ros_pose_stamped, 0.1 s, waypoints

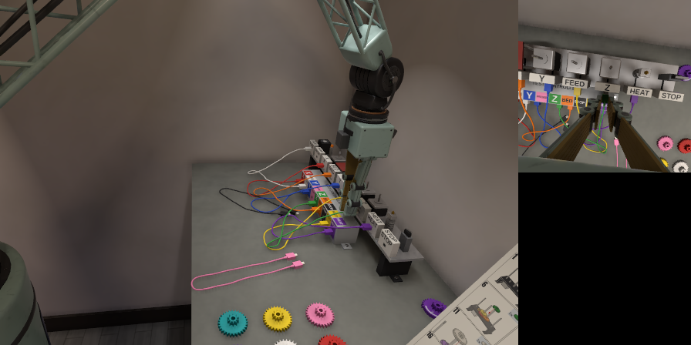R 761 -383 109, 2 -1 -100, -72 -70 0, 15. Base. Camera -18 -588 573, 75 48 -45, 56 -82 8
pose: {position: {x: 0.7610, y: -0.3827, z: 0.1088}, orientation: {x: 0.921, y: -0.388, z: 0.010, w: 0.004}}
gripper: {position: 0.0146}
base: {forward: 0.0000, left: 0.0000, turn_left: 0.000}

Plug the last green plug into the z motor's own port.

pose: {position: {x: 0.7671, y: -0.3888, z: 0.1087}, orientation: {x: 0.921, y: -0.388, z: 0.009, w: 0.004}}
gripper: {position: 0.0000}
